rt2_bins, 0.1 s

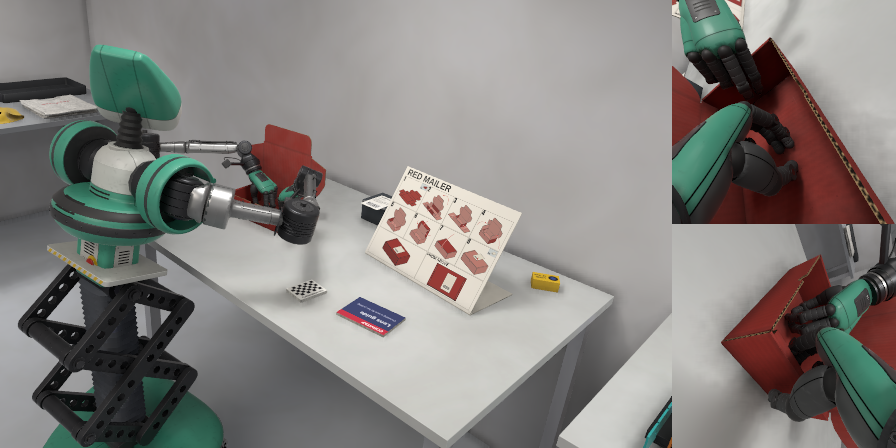R 596 -121 41, 41 3 -91, -9 100 -1, 23, tips 15 27 124, 24 66 126, 6 66 125, -10 40 66, -21 39 59. L 586 22 16, -2 0 -100, 0 100 0, 15, tips 16 -33 123, 23 -62 124, 6 -63 124, -10 -40 65, -22 -39 59. Base. Camera -775 -1327 858, 73 55 -42, 62 -78 6

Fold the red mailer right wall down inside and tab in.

0 128 129 126 128 128 128 192 128 128 128 128 129 128 128 128 128 128 128 128 128 128 128 128 128 128 128 128 128 189 128 128 128 128 128 128 128 128 128 128 128 128 128 128 128 128 128 128
